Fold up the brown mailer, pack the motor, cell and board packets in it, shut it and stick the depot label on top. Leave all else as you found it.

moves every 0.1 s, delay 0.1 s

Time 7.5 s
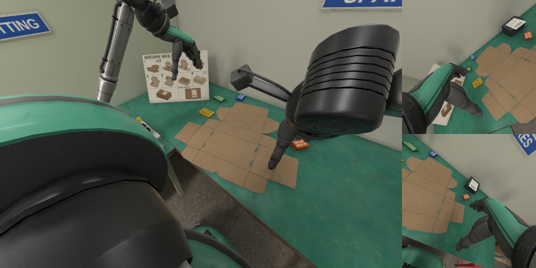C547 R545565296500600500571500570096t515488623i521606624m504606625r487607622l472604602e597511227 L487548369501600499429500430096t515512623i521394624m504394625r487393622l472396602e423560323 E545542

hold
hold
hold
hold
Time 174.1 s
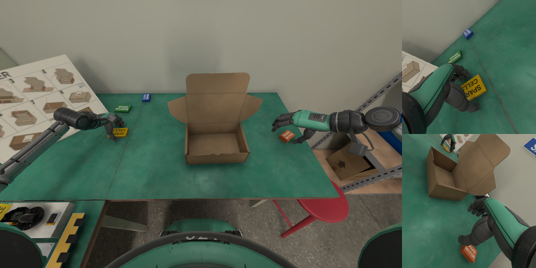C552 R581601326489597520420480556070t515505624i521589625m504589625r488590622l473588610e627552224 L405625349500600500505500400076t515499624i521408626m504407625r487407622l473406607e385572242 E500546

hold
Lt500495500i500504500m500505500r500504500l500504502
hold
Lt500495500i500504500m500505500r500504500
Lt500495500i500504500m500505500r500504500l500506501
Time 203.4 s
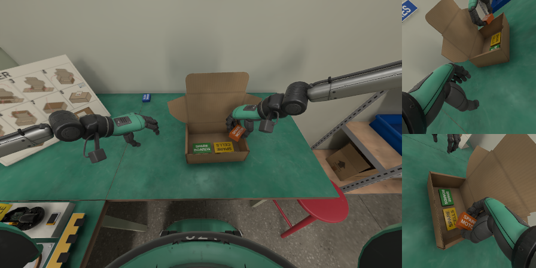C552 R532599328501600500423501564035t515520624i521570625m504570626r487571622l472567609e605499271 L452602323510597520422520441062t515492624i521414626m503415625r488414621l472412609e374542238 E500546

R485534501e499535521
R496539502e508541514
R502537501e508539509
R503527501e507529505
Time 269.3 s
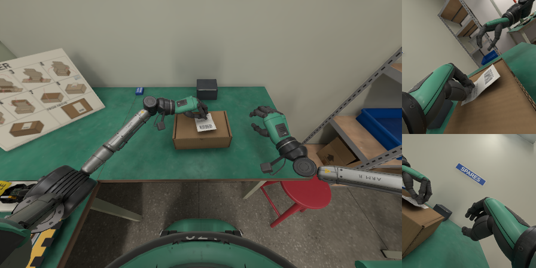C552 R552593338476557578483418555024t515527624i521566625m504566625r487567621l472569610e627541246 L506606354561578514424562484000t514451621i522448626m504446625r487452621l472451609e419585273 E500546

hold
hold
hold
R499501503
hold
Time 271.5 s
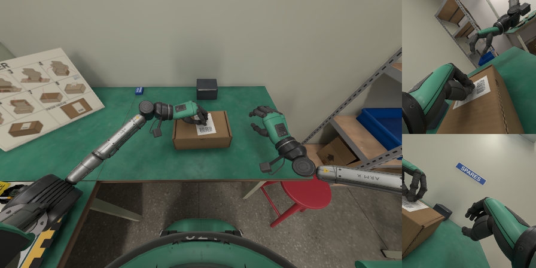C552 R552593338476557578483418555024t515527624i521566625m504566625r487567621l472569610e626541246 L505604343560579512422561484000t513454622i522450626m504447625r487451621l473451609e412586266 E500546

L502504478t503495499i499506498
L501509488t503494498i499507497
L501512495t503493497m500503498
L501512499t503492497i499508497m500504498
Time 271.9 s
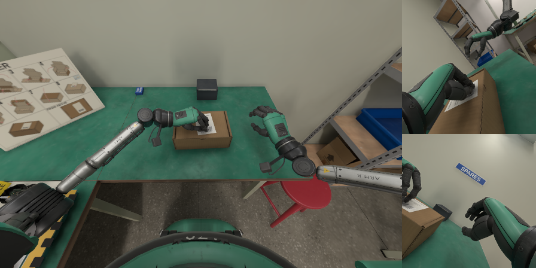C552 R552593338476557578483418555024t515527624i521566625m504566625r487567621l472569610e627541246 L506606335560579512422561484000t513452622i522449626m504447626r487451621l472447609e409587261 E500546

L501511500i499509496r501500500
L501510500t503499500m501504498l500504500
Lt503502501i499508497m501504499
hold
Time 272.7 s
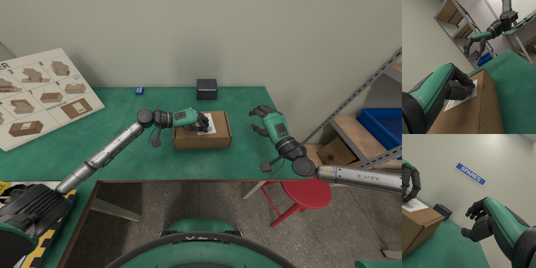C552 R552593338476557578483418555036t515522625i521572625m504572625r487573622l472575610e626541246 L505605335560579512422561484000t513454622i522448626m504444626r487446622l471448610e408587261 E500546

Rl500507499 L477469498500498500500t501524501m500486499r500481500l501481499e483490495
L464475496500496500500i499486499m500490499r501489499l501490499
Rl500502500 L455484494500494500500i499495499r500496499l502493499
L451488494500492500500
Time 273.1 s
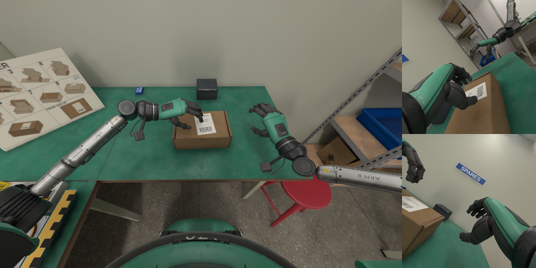C552 R552593338476557578483418555055t515512625i521582625m504582625r487582622l472584609e626541246 L494594334559580515423561481042t515482624i521424626m504425625r488424622l471425610e401582258 E500546

L450490494500492500500r500499500
L450491495500492500500
L450491495500492500500e478482469
L450491494500492500500e481481469
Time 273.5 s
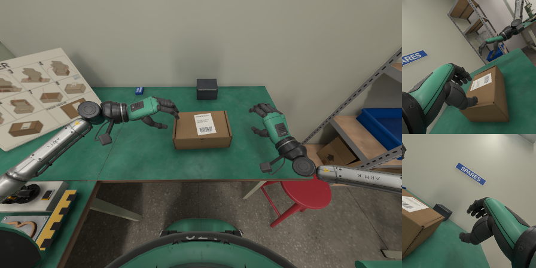C552 R552593338476557578483418555055t515512624i521582625m504582625r487582622l473584609e627541246 L472590332557579522426561471045t515483624i521424625m504423625r487423621l473421609e388574246 E500546

L454491494500493500500e484481472
L472494497500495500500
L490499500
hold
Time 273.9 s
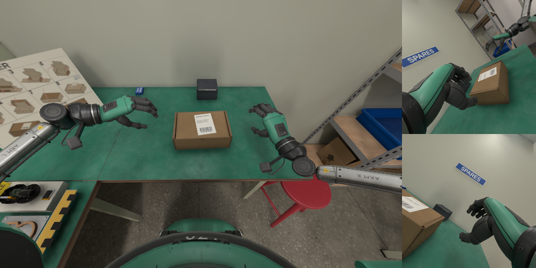C552 R552593338476557578483418555055t515512624i521582625m504582625r487582622l473584609e627541246 L456587331554579527429561464045t515483624i521424625m504423625r488423621l473421609e381567235 E500546

hold
hold
hold
R500499499
R500499498 L499500499
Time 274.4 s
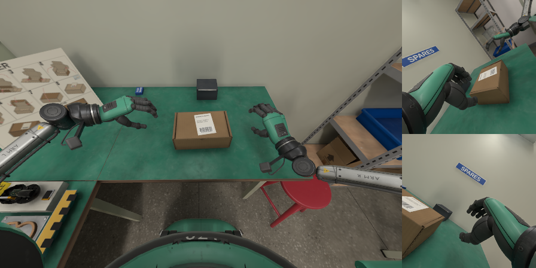C552 R552593338476557578483418555055t515512624i521582625m504582625r487582622l473584609e627541246 L456587331554579527429561464045t515483624i521424625m504423625r488423621l473421609e381567234 E500546

R500499499
hold
L500499500
hold
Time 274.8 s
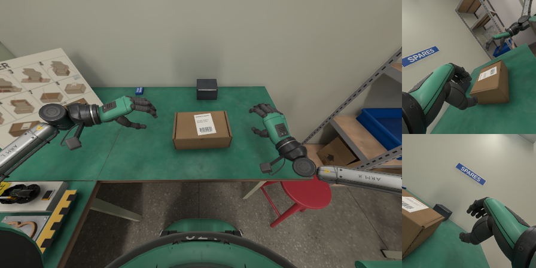C552 R552593337476557578483418555055t515512624i521582625m504582625r487582622l473584609e627541246 L456587331554579527429561464045t515483624i521424625m504423625r488423621l473421609e381567234 E500546

hold
hold
hold
hold
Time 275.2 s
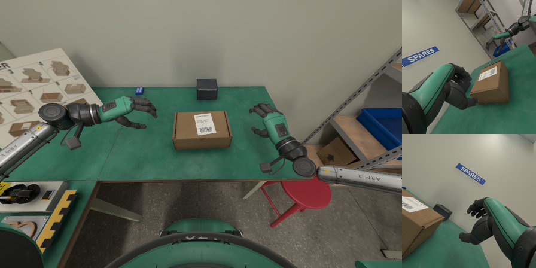C552 R552593337476557578483418555055t515512624i521582625m504582625r487582622l473584609e627541246 L456587331554579527429561464045t515483624i521424625m504423625r488423621l473421609e381567234 E500546

hold
hold
hold
hold
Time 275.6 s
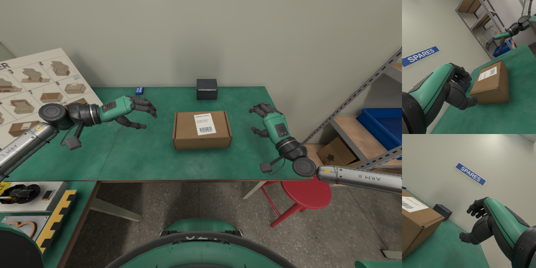C552 R552593337476557578483418555055t515512624i521582625m504582625r487582622l473584609e627541246 L456587331554579527429561464045t515483624i521424625m504423625r488423621l473421609e381567234 E500546

done
